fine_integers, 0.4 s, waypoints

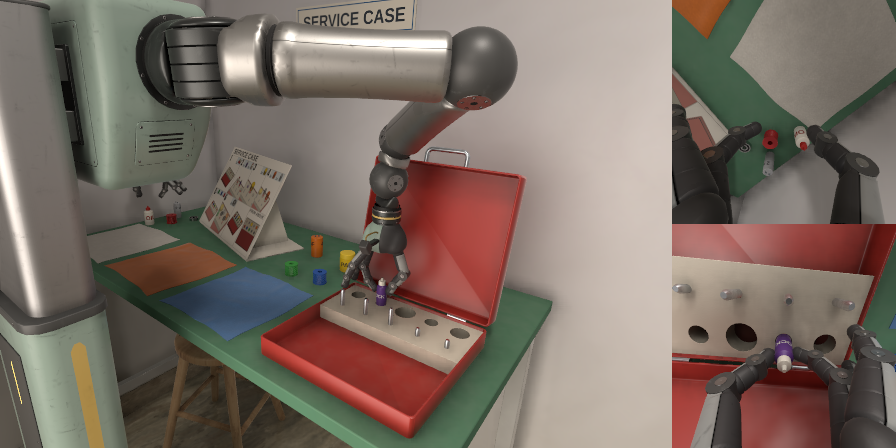R 401 -329 75, 0 0 -100, -16 99 0, 17, tips 0 -18 145, 23 77 145, 0 16 146, -23 77 145. L 368 547 136, -1 1 -100, -65 76 1, 52, tips 0 36 145, 23 -103 129, 0 -34 146, -23 -103 129. Base. Camera -305 -747 481, 75 58 -31, 62 -78 2
40095,-32920,7510,2545,-31278,37,1681,0,-1823,14474,2303,7735,14543,0,1629,14643,-2303,7735,14543,36807,54676,13633,10782,-29431,-189,5191,0,3600,14499,2303,-10264,12902,0,-3362,14638,-2303,-10264,12901,0,0,0

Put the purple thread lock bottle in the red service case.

40028,-32980,6251,2549,-31275,46,187,0,-960,14185,2303,7726,14551,0,335,14146,-2303,7726,14551,36805,54684,13630,10782,-29431,-186,5215,0,3567,14498,2303,-10223,12853,0,-3426,14595,-2303,-10223,12852,-2,-5,-1
